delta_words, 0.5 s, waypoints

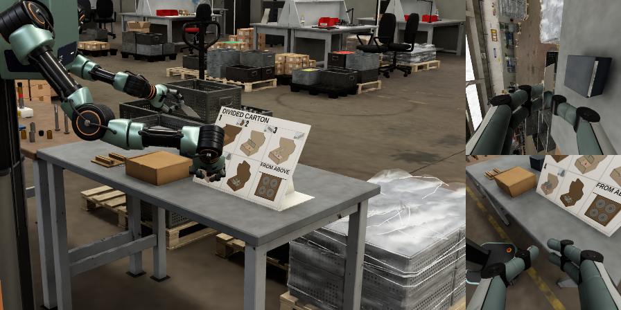R -69 564 1740, -7 65 76, 100 0 8, 12, tips 0 -15 146, 12 14 146, -12 14 146. L -212 488 2436, 64 41 65, -28 91 -29, 0, tips 0 7 144, 12 -7 146, -12 -6 146. Base. Camera 1548, 0 28 96, 100 -1 0

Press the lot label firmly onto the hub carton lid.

R near 1 close 1t500500500i500500500m500500500 L near 1 open 1t500496498i500504499m500504498 B487500570
